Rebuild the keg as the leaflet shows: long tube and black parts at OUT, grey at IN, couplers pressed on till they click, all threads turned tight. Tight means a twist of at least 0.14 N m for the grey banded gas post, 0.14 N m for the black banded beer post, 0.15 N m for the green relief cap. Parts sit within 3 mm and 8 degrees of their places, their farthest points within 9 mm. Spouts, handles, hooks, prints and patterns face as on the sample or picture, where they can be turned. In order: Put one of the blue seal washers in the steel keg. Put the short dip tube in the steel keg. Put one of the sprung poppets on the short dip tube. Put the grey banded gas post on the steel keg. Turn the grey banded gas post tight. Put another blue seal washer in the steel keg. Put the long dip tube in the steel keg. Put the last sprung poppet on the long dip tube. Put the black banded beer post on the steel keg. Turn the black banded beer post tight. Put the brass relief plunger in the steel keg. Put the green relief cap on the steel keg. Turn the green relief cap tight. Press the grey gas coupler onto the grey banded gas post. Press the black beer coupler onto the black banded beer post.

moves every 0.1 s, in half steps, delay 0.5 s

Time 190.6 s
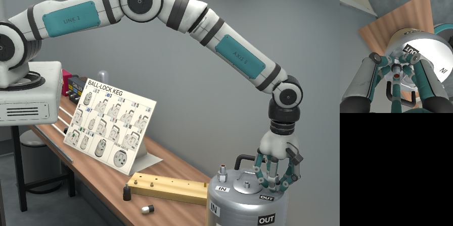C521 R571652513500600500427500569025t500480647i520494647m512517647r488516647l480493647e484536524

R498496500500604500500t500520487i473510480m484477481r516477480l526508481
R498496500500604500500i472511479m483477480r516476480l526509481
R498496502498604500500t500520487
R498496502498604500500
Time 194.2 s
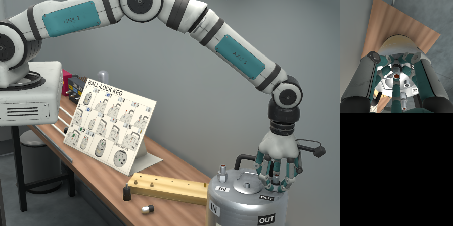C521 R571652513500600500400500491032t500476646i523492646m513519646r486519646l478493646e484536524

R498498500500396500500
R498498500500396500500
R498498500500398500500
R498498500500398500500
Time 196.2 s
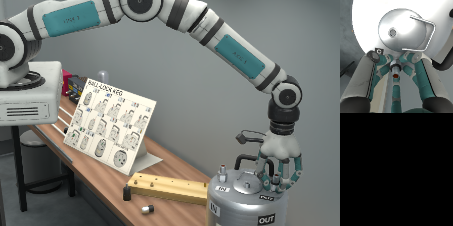C521 R571652513500600500580500560034t500475646i523492647m514520647r486520646l476492646e484536524

R498498500500398500500
R498498500500396500500
R498496500500398500500m500499500
R496498500500424500500t500504500i497501500m498497500r502498500l503501500
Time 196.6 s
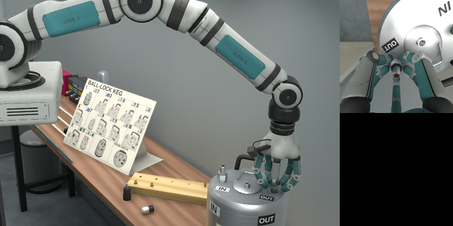C521 R571652513500600500513500599034t500475646i523492647m514520647r486520646l476492646e484536524

R496498500500464500500t500505500i495502500m497496500r502497500l504502500
Rt500505500m497496500r502496500l504502500
Rt500505500i495502500m497496500r502496500l504502500
R498498500500528498500t500504500i496501500r503496500l505501500
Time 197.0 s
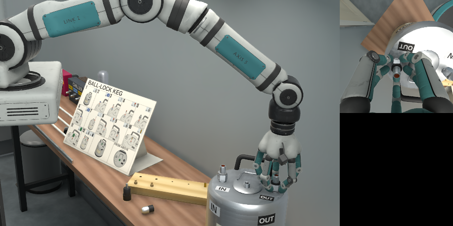C521 R571652513500600500439500579034t500475646i523492647m514520647r486520646l476492646e484537524

R498498500500572498500t500501499i499500499r501500500l501500500
R498498500500596500500t500509495i487504492m491488492r507490493l512503493
R498500500500602500500t500517490i477508485m485480484r513482486l522507486
R498498500500604500500t500519488i474509482m483477480r515479483l525508482
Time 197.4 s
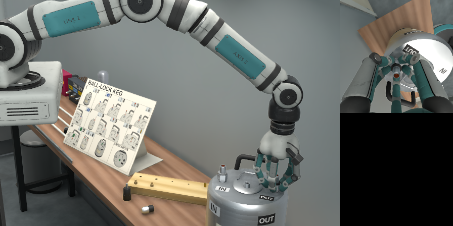C521 R571652513500600500427500569024t500480647i519494647m512516647r488517646l480494647e484536524

R498496500500604500500t500521487i473510480m482476479r516478482l527508481
R498496500500604500500t500521487i472510480m481475478r516477481l528507480
R498496500500604500500
R498496500500604500500i473511480
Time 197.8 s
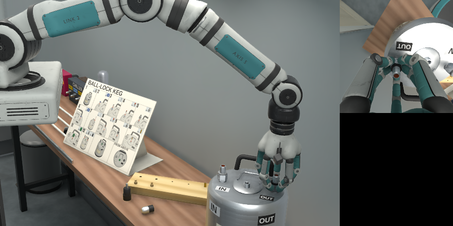C521 R571652513500600500494500600019t500482646i516494646m511514646r490514645l483495646e484536524

R498496500500604498500
R498496500500602498500
R498496500500602500500
R498496500500604500500
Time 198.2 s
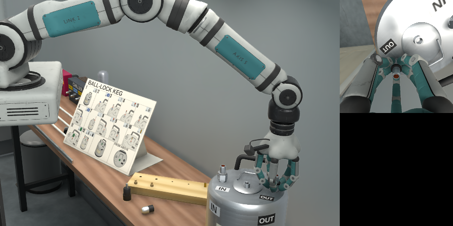C521 R571652513500600500560500580019t500483646i516494645m510514646r490514645l483496645e484536524

R498496500500604500500
R498496500500604500500
R498496500500604500500
R498496500500604500500l528506480
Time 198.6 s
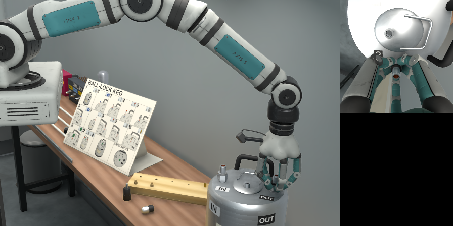C521 R571652513500600500599500514019t500483646i516494645m510514646r489514645l483495645e484536524

R498496500500604500500
R498496500500604498500
R498496500500602498500
R498496500500602500500
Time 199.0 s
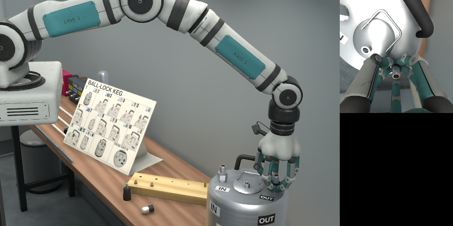C521 R571652513500600500579500439019t500483646i516495645m510514646r489514645l483495645e484537524

R498496500500604500500
R498496502500604500500
R498496502500604500500
R498496502500604500500
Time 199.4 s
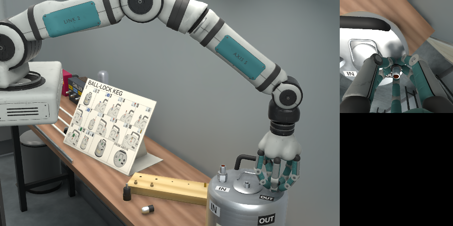C521 R571652513500600500511500401019t500483646i516495645m510514646r489514645l483495645e484536524

R498496502500604500500
R498496502500604500500
R498496502500586500500t500513493i483507489m488484488r511486490l518504489
R498496502500544500500t500502499i497501499m498497499r502497499l503501499
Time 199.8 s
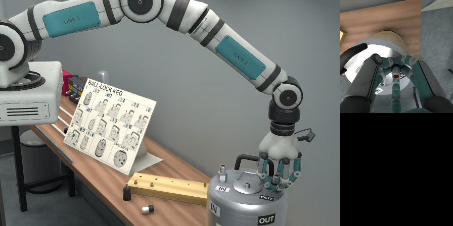C521 R571652513500600500437500423019t500483646i516495645m510514646r489514645l483495645e484537524

Rt500499500i501500500m500501500r499500500l499500500
Rr499500500
Rt500500499i500500499m500500499r499500499
Rt500499499i500500499m500500499r499500499l499499499
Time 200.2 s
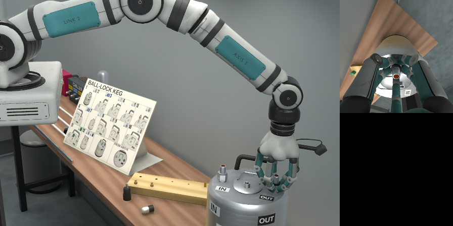C521 R571652513500600500401500486019t500483646i516495645m510514646r489514645l483495645e484537524

Rt500496499i503499499m502502499r498503499l496498499
Rt500493500i506498500m504505499r496505500l494497500
Ri506498501m504506500r497505501l495498501
R498498498500484500500t500497501m502504500
R498498498500442500500m501501501
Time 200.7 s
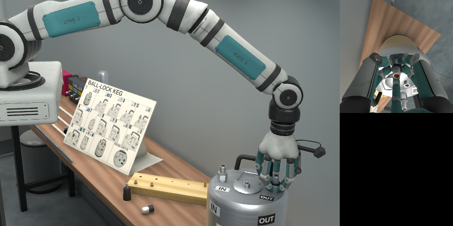C521 R571652513500600500400500491024t500480646i519494646m512517647r488516645l481495646e484537524

R496498500500410500500l499499501
R496498500500400500500
R498496500500398500500
R498498500500396500500
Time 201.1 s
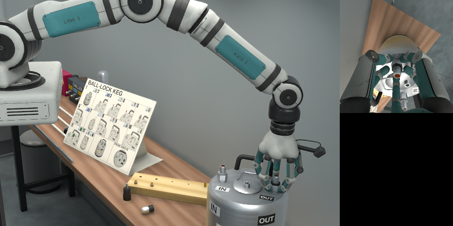C521 R571652513500600500401500486036t500474646i525492646m516522646r485521646l476493646e484537524

R498498500500396498500
R498498500500396500500
R498496500500398500500
R498498500500398500500
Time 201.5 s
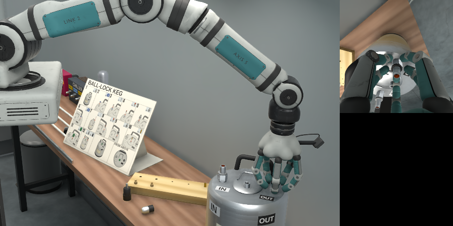C521 R571652513499600500444499417037t500474646i525492647m516521647r485521646l475492647e484537524

R498498498500396500500i499500500m499499500l501501500
R496498500500396500500t500501500i498501499m498498499r501499500l503501499
R496498500500398500500t500499500i499500500m499500500r499501501l501500500
R498498500500398500500t500501500i498501499m498498499r500499500l502501499
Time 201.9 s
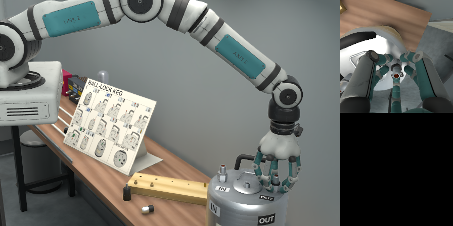C521 R571652513500600499520499402037t500474646i525492647m516521647r485521646l475492647e484536524

R498498500500398500500t500506497i491503496m494492496r505493496l509503496
R498498500500396500500t500512495i485505492m490486492r510487492l516505492
R498498500500396500500t500499501i502499501m502502501r500501501l498499501
R498498500500398500500i507498504r496505504l494499503
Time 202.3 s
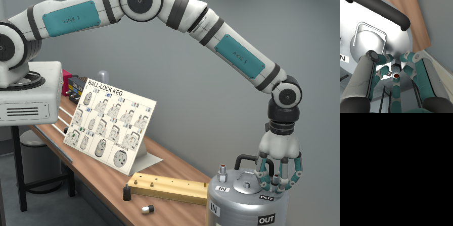C521 R571652513500600499578499438035t500474646i524492646m515520646r485521646l476492646e484536524

R498496500500398500500t500494503i508497504m505507504r496506504l493499503
R498498500500396500500t500498501i503499502m502503502r498503502
R498498500500396500500l499500500
R498498500500398500500i499500500r500500499
